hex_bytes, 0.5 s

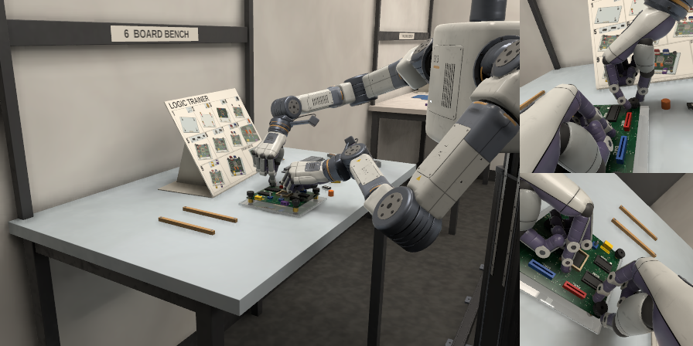R 34 394 1338, 0 100 0, -53 0 -85, 0, tips 4 38 124, 27 57 126, 6 45 70, -10 41 62, -22 41 56. L 87 403 1274, -33 80 50, 92 39 -3, 0, tips 21 -44 81, 17 -51 125, 6 -44 74, -10 -40 66, -22 -39 59. Base. Camera 433, 0 27 96, 100 0 0

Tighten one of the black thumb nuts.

800800800800800800FFF8438027E87CA822804800800800800800800800800800800800800800800800FFF800800800800800800800800800800800800800800800800800800
